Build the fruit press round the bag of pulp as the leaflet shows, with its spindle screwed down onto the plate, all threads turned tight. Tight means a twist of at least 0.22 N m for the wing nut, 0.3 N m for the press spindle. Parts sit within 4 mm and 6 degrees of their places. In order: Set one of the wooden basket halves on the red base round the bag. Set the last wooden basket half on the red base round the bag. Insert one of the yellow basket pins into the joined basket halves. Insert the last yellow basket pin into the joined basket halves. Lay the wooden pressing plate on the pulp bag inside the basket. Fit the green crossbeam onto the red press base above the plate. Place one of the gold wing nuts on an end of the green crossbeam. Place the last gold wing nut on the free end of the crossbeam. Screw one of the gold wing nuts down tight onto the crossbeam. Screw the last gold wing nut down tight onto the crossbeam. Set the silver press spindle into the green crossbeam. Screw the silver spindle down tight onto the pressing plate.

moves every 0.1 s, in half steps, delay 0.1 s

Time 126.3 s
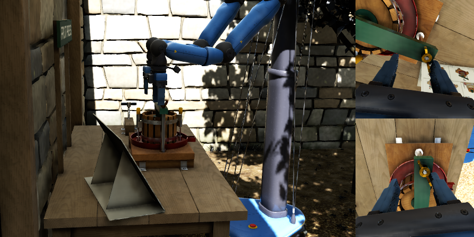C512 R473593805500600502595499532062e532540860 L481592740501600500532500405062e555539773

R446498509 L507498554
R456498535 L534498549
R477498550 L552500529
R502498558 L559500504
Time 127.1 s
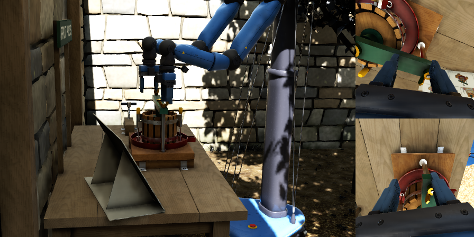C512 R469593816500600501595500532061e530542865 L492593744501600500532500405061e563547778

R525502449 L450500470
R498500440 L441500498
R475500447 L444500522
R457500479 L475498542
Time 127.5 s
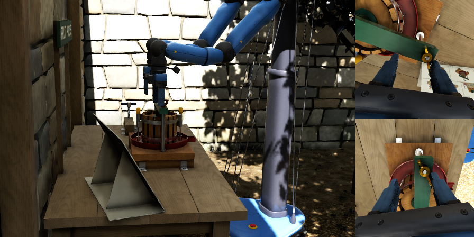C512 R473593805500600502595499532062e532540860 L481593740501600500532500405062e555539773

R447498513 L509498554
R456496537 L536500546
R479498550 L552500529
R504498557 L559498502
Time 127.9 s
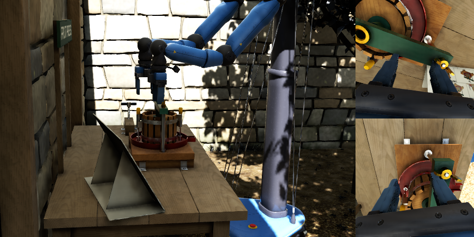C512 R463593808500600501595499532062e525533857 L484593749500600500531500405062e556542778

R525500553 L556500478
R546500522 L525500458
R554500487 L491500446
R543502461 L466500453
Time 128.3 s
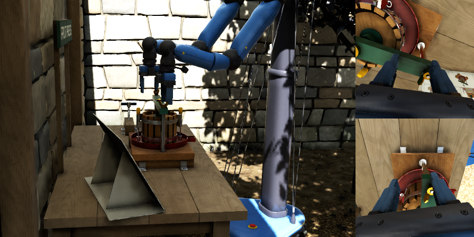C512 R470593816500600501595500532061e531542865 L491593744501600500532500405061e563547777

R525502447 L448500471
R501502444 L443500495
R479500448 L445500518
R465498470 L466498534
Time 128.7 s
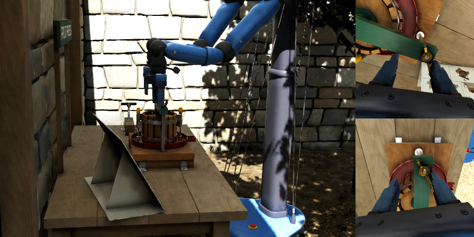C512 R473593804500600502595499532062e532540860 L481593739501600500532500405062e554538773

R460496490 L489498543
R467498507 L506498538
R477498515 L516498527
R487498520 L523500514
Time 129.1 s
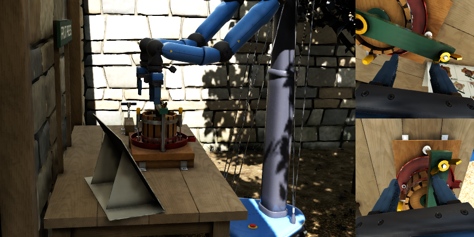C512 R466593803500600502595499532062e526532855 L479593747500600500532500405062e553538776

R492500525 L526500509
R495500528 L529500506
R497500532 L533500505
R498500532 L531502506
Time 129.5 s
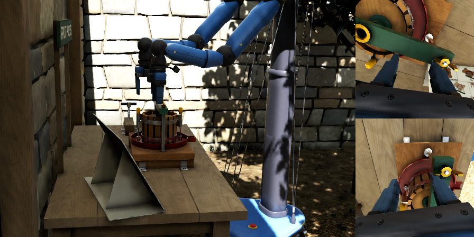C512 R464593805501600500595499531062e525534857 L482593748498600500530500405060e557543778

R497500528
hold
hold
R501494510 L511496503
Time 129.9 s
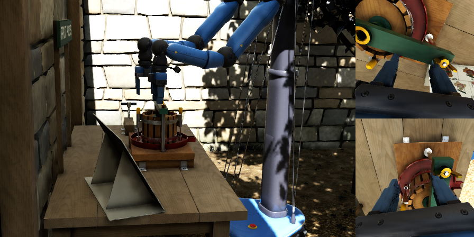C512 R464593806501600499595499530062e525535858 L482593748497600500529501404060e558544778

R501484498 L498486501
R501456496503496503500 L498456499
R500434508501500502500 L504428493498494501500
R490450538501516502500 L517436466494490508500
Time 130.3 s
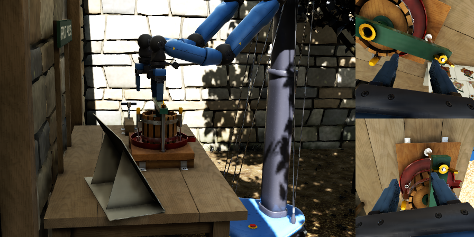C512 R464587806500600501595500530062e525533857 L481586749499600500531500405062e555541778

R478480569499534504500 L528452436489486513500
R468504594497546505500 L537456417486482516500
R464518608497552505500 L543452407486480518500
R465528612495554505500 L544448407487480520500
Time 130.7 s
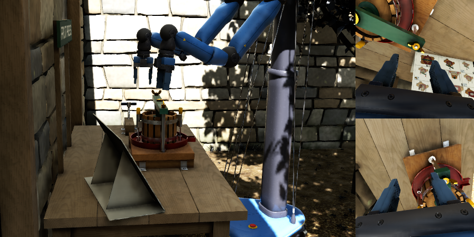C512 R458583822496600499600504503062e525539865 L488575734489599491542496409062e560544774

R467534611496554507500 L544450413488480518500
R469536611496554507500 L536462430492482515500
R468538609493554506500 L525474449495488512500
R466540607493554506500 L511486474497494505500
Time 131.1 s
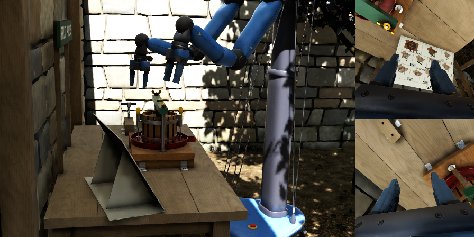C512 R451591847491600498592508461062e528546878 L497565716478596482555497416062e567546768

R466540609493554506500 L502496493498498501500
R466538609493554504500
R466538609491554505500
R466536609491552505500
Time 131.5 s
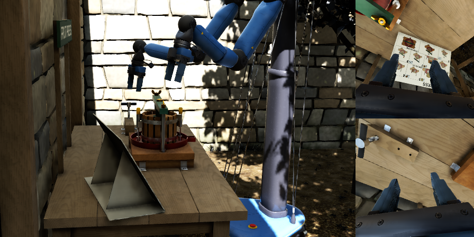C512 R443600872486599497567507426062e529550890 L497564714477595480556497417062e568546767

R468538609491552505500
R468536607491552505500
R468534602490550503500
R473526582492542502500
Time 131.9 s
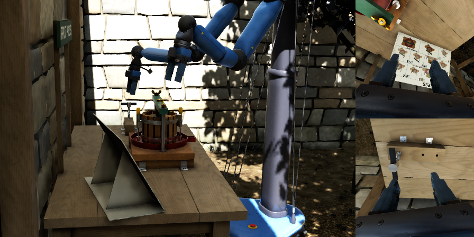C512 R436608896482598495533502406062e527550899 L498564714477595480556496417062e568546767

R483520559495530504500
R492510529499514502500
R498502509500504500500
hold
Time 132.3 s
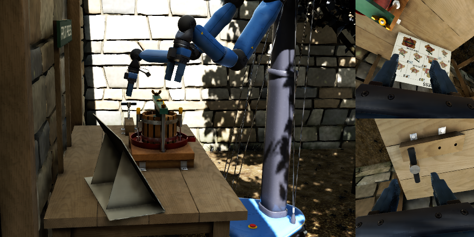C512 R432612907480598495514498401062e524548905 L497564714477595480556496417062e568546767

hold
hold
hold
L501498502
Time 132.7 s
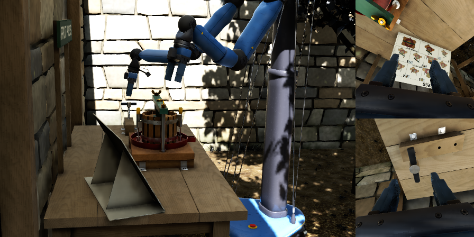C512 R433612907480598496514498401062e524547905 L497564714477595480556496417062e568546767

R502498499 L501498502
hold
hold
hold
R500520500501500502489
